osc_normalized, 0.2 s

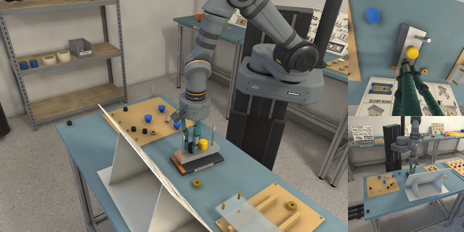R 360 -189 74, 0 0 -100, -33 94 0, 24. Base. Camera 1089 20 678, -79 -30 -54, -37 93 2

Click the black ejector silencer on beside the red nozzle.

[0.000, 0.000, 0.000, 0.000, 0.000, 0.000, 0.39, 0.000, 0.000, 0.000]
